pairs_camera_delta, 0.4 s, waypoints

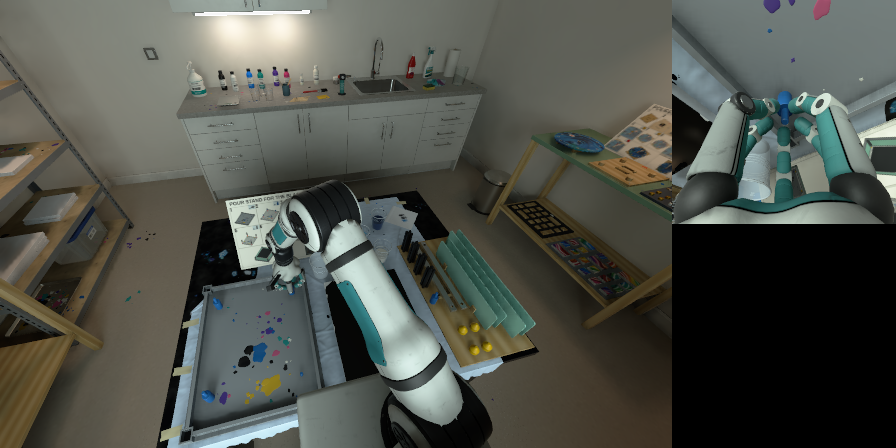R -174 228 977, 1 71 70, -23 -68 69, 28, tips 0 -22 146, 21 -7 147, 13 18 147, -13 18 147, -21 -7 147. Base. Camera 914, 0 -72 -70

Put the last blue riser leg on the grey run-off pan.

position x=+71 y=-17 z=-24 rotation rx=+0.0 ry=+0.9 rz=+0.8 grip=+14 thumb thumb_x=+0 thumb_y=-7 thumb_z=+0 index index_x=+7 index_y=-2 index_z=+0 middle middle_x=+5 middle_y=+5 middle_z=+0 ring ring_x=-4 ring_y=+6 ring_z=+0 little little_x=-6 little_y=-2 little_z=+0
